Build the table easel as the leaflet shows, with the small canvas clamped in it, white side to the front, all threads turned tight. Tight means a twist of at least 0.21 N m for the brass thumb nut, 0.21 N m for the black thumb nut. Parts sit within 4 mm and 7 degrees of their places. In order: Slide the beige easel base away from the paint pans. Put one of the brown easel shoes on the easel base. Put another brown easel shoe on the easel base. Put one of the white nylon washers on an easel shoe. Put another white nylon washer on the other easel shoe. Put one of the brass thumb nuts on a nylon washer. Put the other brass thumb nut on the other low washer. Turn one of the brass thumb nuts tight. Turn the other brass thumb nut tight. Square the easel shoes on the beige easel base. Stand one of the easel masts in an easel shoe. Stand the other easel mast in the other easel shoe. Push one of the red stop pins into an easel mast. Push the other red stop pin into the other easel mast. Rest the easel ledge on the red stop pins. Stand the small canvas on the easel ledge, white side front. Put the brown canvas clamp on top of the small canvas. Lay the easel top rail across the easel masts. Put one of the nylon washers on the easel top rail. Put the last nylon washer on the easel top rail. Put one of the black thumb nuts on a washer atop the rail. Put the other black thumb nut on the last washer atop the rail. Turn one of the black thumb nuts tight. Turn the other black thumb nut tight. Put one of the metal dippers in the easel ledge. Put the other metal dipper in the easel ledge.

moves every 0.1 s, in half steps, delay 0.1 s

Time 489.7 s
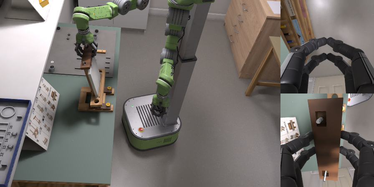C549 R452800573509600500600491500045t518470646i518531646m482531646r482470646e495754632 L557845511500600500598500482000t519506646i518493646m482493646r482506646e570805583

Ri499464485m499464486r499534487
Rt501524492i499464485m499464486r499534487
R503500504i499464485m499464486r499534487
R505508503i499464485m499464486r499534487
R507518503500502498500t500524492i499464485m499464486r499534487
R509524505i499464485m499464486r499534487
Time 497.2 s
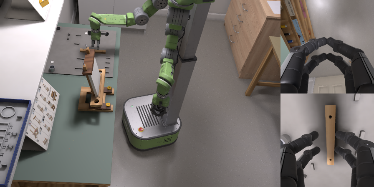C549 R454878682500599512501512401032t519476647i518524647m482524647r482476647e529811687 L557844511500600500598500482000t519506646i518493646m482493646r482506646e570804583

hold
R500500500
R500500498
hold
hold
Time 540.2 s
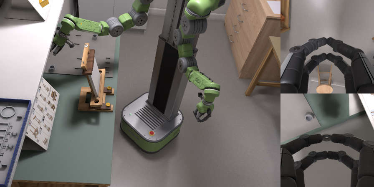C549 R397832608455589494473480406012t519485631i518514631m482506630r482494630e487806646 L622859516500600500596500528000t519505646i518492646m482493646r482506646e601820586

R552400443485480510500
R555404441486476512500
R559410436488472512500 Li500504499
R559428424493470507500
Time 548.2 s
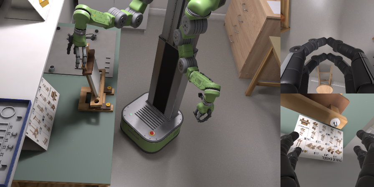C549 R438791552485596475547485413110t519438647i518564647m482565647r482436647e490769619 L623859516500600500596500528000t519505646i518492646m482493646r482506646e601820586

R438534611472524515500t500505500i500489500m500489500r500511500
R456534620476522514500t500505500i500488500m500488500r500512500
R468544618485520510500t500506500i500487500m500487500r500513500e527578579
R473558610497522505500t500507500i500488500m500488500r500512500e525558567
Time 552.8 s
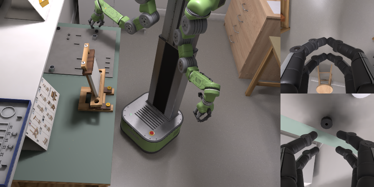C549 R447881744483594530413500450036t518474646i518526646m482526647r482474646e518825678 L622859516500600500596500528000t519505646i518492646m482493646r482506646e601820586

R500540502
R500522500
R502506500
hold
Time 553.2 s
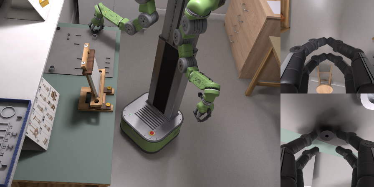C549 R447889744483594530413500450036t518474646i518526646m482526647r482474646e518827678 L622859516500600500596500528000t519505646i518492646m482493646r482506646e602820586

R502502500t500502500i500498500m500497500r500503500
Rt500505500i500496500m500495500r500505500
hold
Rt500505500i500496500m500495500r500505500
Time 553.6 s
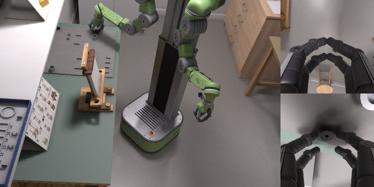C549 R447889744482594530413500450032t518476647i518524646m482523647r482477646e518827678 L622859516500600500596500528000t519505646i518492646m482493646r482506646e601820586

Rt500505500i500496500m500495500r500505500
R500502500498500500500t500505500i500496500m500495500r500505500
Rt500505500i500496500m500495500r500505500
Rt500501500i500501500m500495500r500505500
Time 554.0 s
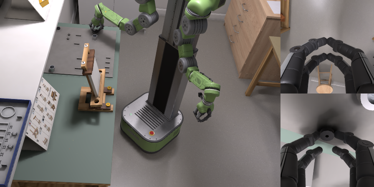C549 R447889744483594529414500450025t518480647i518521646m482517647r482482646e518827678 L622859516500600500596500528000t519505646i518492646m482493646r482506646e601820586

Rm500495500r500505500
Rt500500499m500495500r500505500
Rm500495500r500505500
Rm500495500r500505500
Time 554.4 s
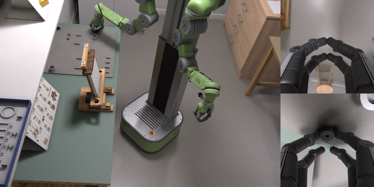C549 R447889744483594529414500450026t518480647i518522646m482512647r482488647e518827678 L622859516500600500596500528000t519505646i518492646m482493646r482506646e602820586

Rm500495500r500505500
Rt500499500m500495500r500505500
Rm500498500r500503500
Rt500505498i500492498m500493496r500507496
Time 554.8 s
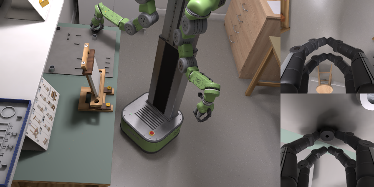C549 R447889744482594529414499450027t518479646i518522646m482507647r482493647e518827678 L622859516500600500596500528000t519505646i518492646m482493646r482506646e601820586

Rt500511496i500485495m500485492r500514492
Rt500515495i500480493m500481489r500519490
Rt500511497i500484495m500485492r500515493
Rt500505499i500491497m500491496r500509496
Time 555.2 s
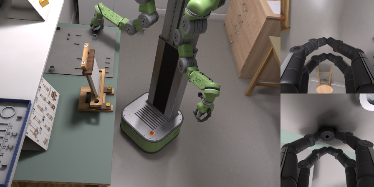C549 R447890744482594529414499450021t518482645i518520645m482505646r482495645e518827678 L622859516500600500596500528000t519505646i518492646m482493646r482506646e602820586

Rt500503499i500493498m500493497r500506497
Rt500505498i500490497m500491496r500509496 Lr500497499
Rt500504499i500492498m500493497r500507497
R500498502 Lm500503498r500497498
R500480502t500505499m500492497r500508497
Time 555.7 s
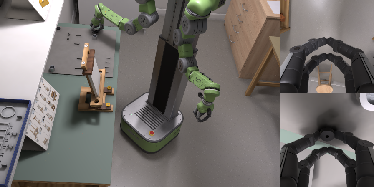C549 R447889744482594529413499450023t518481646i518520646m482506646r482494646e518827678 L622859516500600500596500528000t519505646i518492646m482493646r482506646e601820586

R500460498r500507497
R491446483500496500500i500493498 Lm500503499
R478444463496492499500 Lr500497499
R461450431493484497500i500492497m500492496r500508496
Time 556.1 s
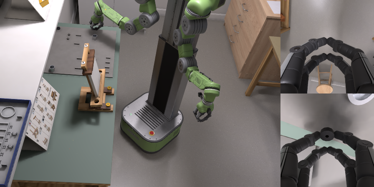C549 R445881742482594529414499448023t518481646i518520646m482506646r482494646e518825677 L622859516500600500596500528000t519505646i518492646m482493646r482506645e601820586

R451462405490478498500t500507498i500489497m500490495r500510496
R446468389488476498500t500509497i500487496m500488494r500512494
R448466387488476498500t500510496i500486495m500486493r500514493
R452462386488476500500t500511496i500484494m500484492r500516492
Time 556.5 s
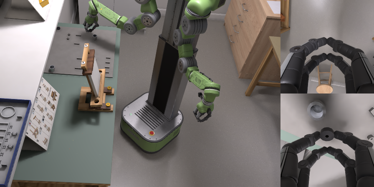C549 R435873721480596520423497436022t518481646i518519646m482505646r482494646e516823676 L622859516500600500596500528000t519505646i518492646m482493646r482506646e601820586

R454460386486476502500t500512495i500482493m500482491r500517491
R458458385486476502500e486482490 Le500502500
R462454385488476504500t500513495i500481493m500482490r500518491e484480488
R466452386488476504500
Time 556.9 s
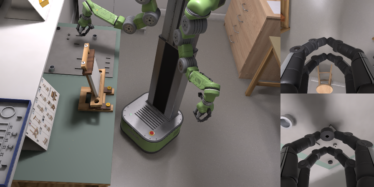C549 R426864697477597508435491424021t518482646i518519646m482505646r482494646e513820673 L622859516500600500596500528000t519505646i518492646m482493646r482506646e601821586

R468450386489476506500 Lr500496499
R472446387491476507500
R476444386493474507500
R478442386493474507500
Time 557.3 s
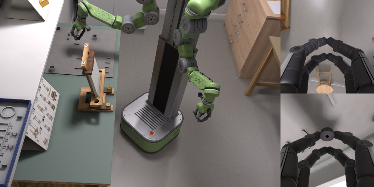C549 R419854672473596498450484415021t518482646i518519646m482505646r482494646e510817670 L622859516500600500596500528000t519505646i518492646m482493646r482506646e602821586

R482442385493474509500
R486440387496472511500
R489438388496472511500
R491436388493472509500
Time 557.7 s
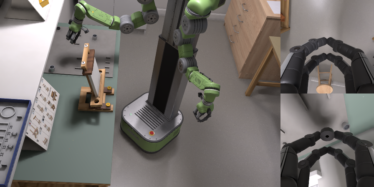C549 R415841647468594490468479407021t518482646i518519646m482505646r482494646e506814666 L622859516500600500596500528000t519505646i518492646m482493646r482506646e601821586

R495436389494474511500
R499436389496474511500
R503436388496474511500
R507436390495474509500t500511496i500483494m500484492r500516492
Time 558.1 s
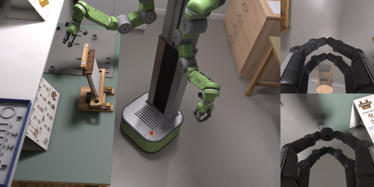C549 R414828623464591481488475404021t518482646i518519646m482505646r482494646e500810659 L622859516500600500596500528000t519505646i518492646m482493646r482506646e602821586

R509436387497472509500t500512496i500481493m500482491r500518491
R509438387499472506500
R511438389501474506500t500513495
R519438390503476506500
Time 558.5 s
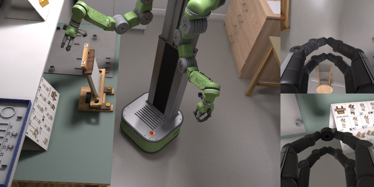C549 R416815599464589473508474404021t518482646i518519646m482505646r482494646e494803650 L622859516500600500596500528000t519505646i518492646m482493646r482506646e602821586

R527438390503476504500
R536438391502476502500t500511496i500485495m500485492r500516493
R542438396502474500500t500512495i500483493m500483491r500517491
R549438397506474497500t500513495i500482493m500482490r500518491
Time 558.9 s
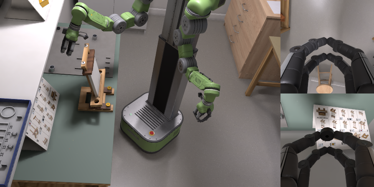C549 R422803575467589470525478406021t518482646i518519646m482505646r482494646e490793637 L622859516500600500596500528000t519505646i518492646m482493646r482506646e601821586

R553438401507474493500i500481493
R560438406512472488500 Lm500504499
R564440415518470483500
R564462443523474476500
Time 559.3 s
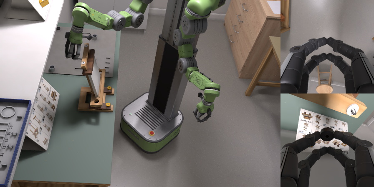C549 R434790554479594472542483411021t518482646i518519646m482505646r482494646e488777623 L622859516500600500596500528000t519505646i518492646m482493646r482506646e601821586

R556488473521480477500 Li500504498
R535500492512488484500t500511496i500484494m500485492r500516492
R512500502503496493500t500509496i500486495m500487493r500514493
Rt500505499i500492498m500492497r500508497
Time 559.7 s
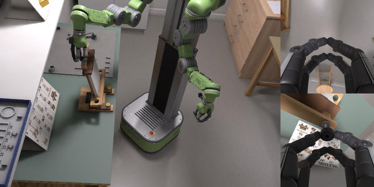C549 R444788548495598483551488415021t518482646i518519646m482505646r482494646e488760615 L623859516500600500596500528000t519505646i518493646m482493646r482506646e602821586

hold
hold
Rt500506498
R501498504
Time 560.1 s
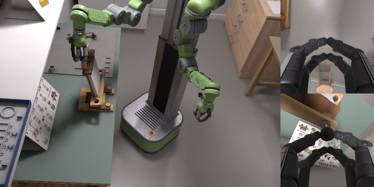C549 R444788548495598482551487415022t518481647i518520646m482505646r482494646e488760615 L622859516500600500596500528000t519505646i518493646m482493646r482506646e602821586

R501498506
hold
hold
hold
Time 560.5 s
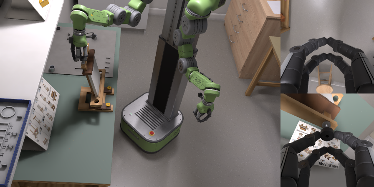C549 R444787548495598482551487415022t518481647i518520646m482505646r482494646e488760615 L622859516500600500596500528000t519505646i518493646m482493646r482506646e602821586

hold
R503508504502500500500e502496500 Le500502498
R505516503 Li500503499
R505516503
R503510504
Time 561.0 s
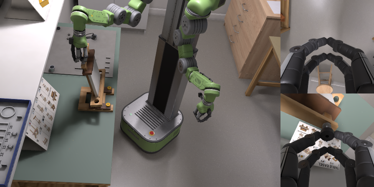C549 R444789548495598483551488415022t518481647i518520646m482505646r482494646e489760615 L622859516500600500596500528000t519505646i518493646m482493646r482506646e602821586

R501508504
R503508504
R503506504
hold
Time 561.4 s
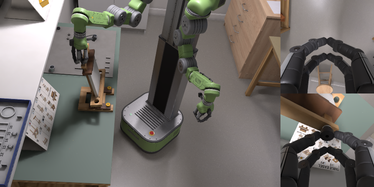C549 R445792548495598483551488415022t518481647i518520646m482505646r482494646e489763615 L622859516500600500596500528000t519505646i518492646m482493646r482506646e602821586

hold
Rt500503499i500496499m500496498r500504498
Rt500499500i500499500m500499500r500501500
Ri500501500m500501500r500499500
Rt500498500i500502500m500502500r500498500
Rt500498500i500503500m500502500r500498500
Rt500497500i500503500m500503500r500497500
Rt500492500i500508500m500513500r500487500
Rm500518500r500483500
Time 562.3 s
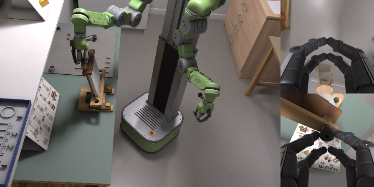C549 R445792548495598483551488415029t518478647i518523647m482508647r482491647e489763615 L622859516500600500596500528000t519505646i518492646m482493646r482506646e602821586

Rt500496500i500504500
Rt500501500i500499500
hold
hold
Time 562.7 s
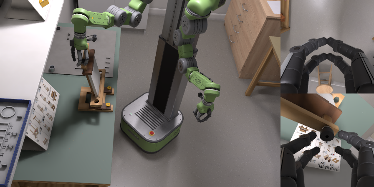C549 R445792548495598483551488415040t518472647i518528647m482525647r482475647e489763615 L622859516500600500596500528000t519505646i518492646m482493646r482506646e602821586

R498490502
R494476503
R492464503 Lm500503498
R493462505
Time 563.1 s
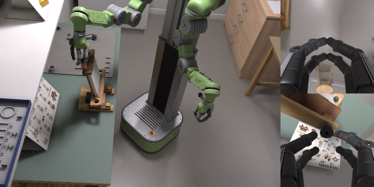C549 R444789548495598483551488415037t518474647i518526647m482526647r482474647e489761615 L622859516500600500596500528000t519505646i518492646m482493646r482506646e602821586

R495470505e493484493
R499484504
hold
hold
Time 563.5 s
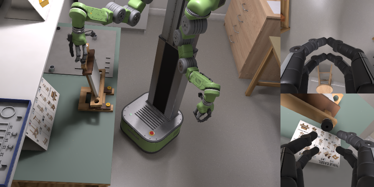C549 R443784548495598483551488415037t518474647i518526647m482526647r482474647e487757614 L622859516500600500596500528000t519505646i518492646m482493646r482506646e602821586

hold
R495480517
R489466536500500502500
R479474570501504504500
R469498600501508506500e501520557
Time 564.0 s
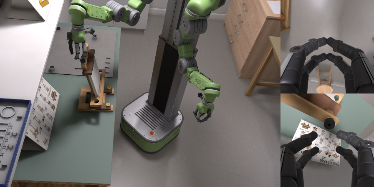C549 R442781551495598483551488415037t518474647i518526647m482526647r482474647e487754616 L622859516500600500596500528000t519505646i518492646m482493646r482506646e602821586

R463520613502512510500 Le498494500
R463538613504516514500 Li500504499
R466554609504518514500
R469566600504518514500
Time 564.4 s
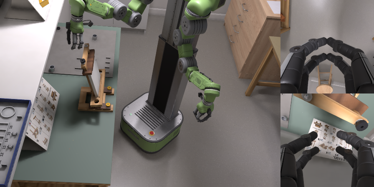C549 R434783572486598484545492411037t518474647i518526647m482526647r482474647e489762629 L622859516500600500596500528000t519505646i518492646m482493646r482506646e601820586

R472578591504518515500 Li500504498
R475588583502518516500
R479600570502516514500 Lm500504499
R484602555502514512500
